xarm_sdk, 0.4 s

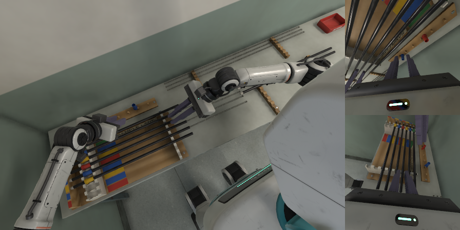R 453 61 107, 16 74 -65, 99 -13 10, 17. L 557 252 118, 38 -37 -85, 73 68 3, 28. Base. Camera 201 147 775, 37 -13 -92, -50 -86 -8
right.set_servo_cartesian([452.9, 60.7, 106.9, 171.7, -48.6, 88.9])
right.set_gripper_position(111)
left.set_servo_cartesian([557.4, 251.8, 118.1, 177.8, 31.9, 132.0])
left.set_gripper_position(185)
base.move(0.0, 0.0, 0.0)

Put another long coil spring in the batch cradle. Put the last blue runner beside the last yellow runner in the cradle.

right.set_servo_cartesian([486.7, -56.9, 104.4, 159.0, -45.8, 98.2])
left.set_servo_cartesian([595.1, 204.4, 87.6, 179.8, 40.0, 133.7])
